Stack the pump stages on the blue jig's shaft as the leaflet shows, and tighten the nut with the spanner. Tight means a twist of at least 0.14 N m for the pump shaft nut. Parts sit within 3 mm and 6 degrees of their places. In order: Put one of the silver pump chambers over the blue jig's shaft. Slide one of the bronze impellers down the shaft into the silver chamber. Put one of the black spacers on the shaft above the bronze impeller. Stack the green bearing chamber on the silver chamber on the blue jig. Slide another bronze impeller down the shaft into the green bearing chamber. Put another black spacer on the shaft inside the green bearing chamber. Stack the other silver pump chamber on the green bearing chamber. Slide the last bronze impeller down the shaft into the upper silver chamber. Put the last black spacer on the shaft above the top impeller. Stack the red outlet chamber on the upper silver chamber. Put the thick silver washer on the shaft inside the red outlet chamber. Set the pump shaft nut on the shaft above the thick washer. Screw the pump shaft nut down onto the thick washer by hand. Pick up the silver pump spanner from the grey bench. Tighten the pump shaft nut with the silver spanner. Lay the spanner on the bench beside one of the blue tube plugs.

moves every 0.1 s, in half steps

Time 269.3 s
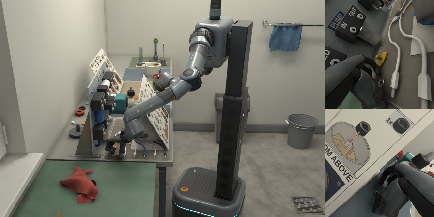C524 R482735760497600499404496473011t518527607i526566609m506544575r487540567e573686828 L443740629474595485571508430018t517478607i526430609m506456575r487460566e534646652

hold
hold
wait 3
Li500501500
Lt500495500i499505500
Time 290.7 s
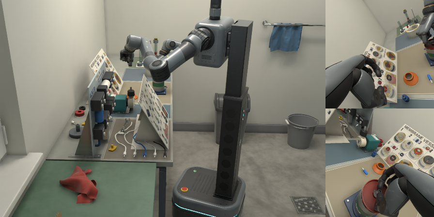C524 R493706846508599488410502456001t517532607i525556609m506544565r486542558e598673864 L448670780493599513545514412011t517473608i526434610m506457575r487460566e497642671

R502508499
R503508501
R501498502t501504499
hold
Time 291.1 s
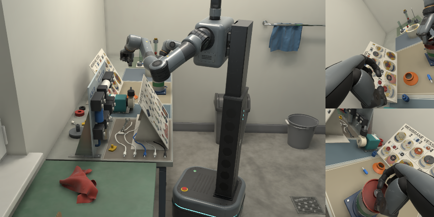C524 R493706846509599488410503456001t517533607i525556609m506544565r486542558e598673864 L448670780493599513545514412011t517473608i526434610m506457575r487460566e497642671

R500500500
hold
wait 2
R503500501500508500500t501505499i499494497m500501500
R503500501500522500500t501506498i499493496m500501499
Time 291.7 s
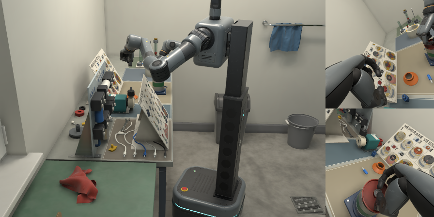C524 R493706846508599488409503458001t517533607i525556609m506544565r486542558e598673864 L448670780493599513545514412011t517473608i526434610m506457575r487460566e497642671

R501500504500542500500r500500499
R503500503500560500500m500500499
R504500505500568500500m500500499
R504500505500568500500
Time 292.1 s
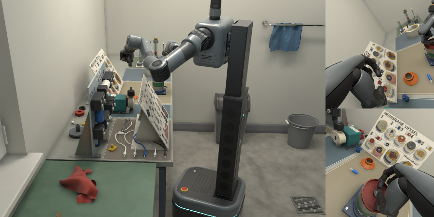C524 R493706846504599486400503491001t517533608i525556609m506545564r486542557e604678856 L448670780494599513545514412011t517473608i526434610m506457575r487460566e497642671

R504500505502568499500
R504502505502570499500
R506502504500570500500
R506500504500566500500
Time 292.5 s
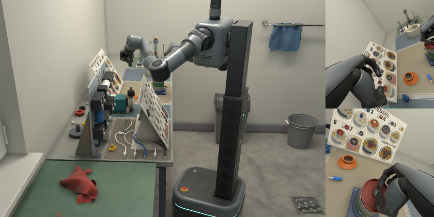C524 R493706847495599486412502548001t517533608i525556609m506545564r486542557e604684841 L448670780493599513545514412011t517473608i526434610m506457575r487460566e497642671

R505500502501548497500
R503500503501530497500t501504498i500494497
R503500503500514500500t500501499i500498499
Rt500499500i500501500
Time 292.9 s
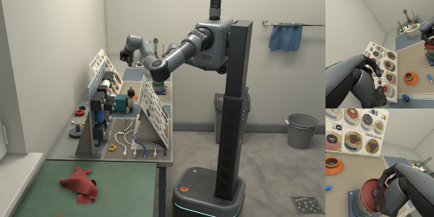C524 R494706847492599487427503569001t518533608i525556609m506545564r486542557e602686834 L448670780494599513545514412011t517473608i526434610m506457575r487460566e497642671

Ri500502500
Rt500497500i500503500
R499500498t500496500i501505500m500500502r500499502
Rt500496500i501507500m500499505r500499505
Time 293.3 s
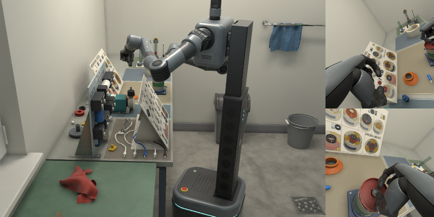C524 R494706848492599487428503569005t517531608i525559609m506545564r487542557e602686834 L448670780493599513545514412011t517473608i526434610m506457575r487460566e497642671

Rm500498507r500498506
Ri500503500m500499507r500499506
Rm500500506r500499505
hold
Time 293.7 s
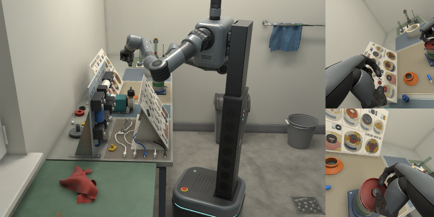C524 R494706847492599487428503569009t517528608i526564609m506543572r487540564e602686834 L448670780493599513545514412011t517473608i526434610m506457575r487460566e497642671

Rm500500503r500500502
hold
Rm500500501r500500501
hold
R500500500500498500500
R498500501500484500500
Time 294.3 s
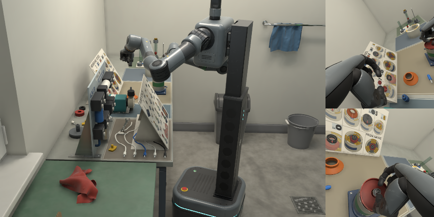C524 R494706847492599487427503568009t517528608i526564609m506543575r487540567e602686834 L448670780493599513545514412011t517473608i526434610m506457575r487460566e497642671

R496500501500464500500
R496500501500432500500
R494500502498402501500
R492500501498388501500
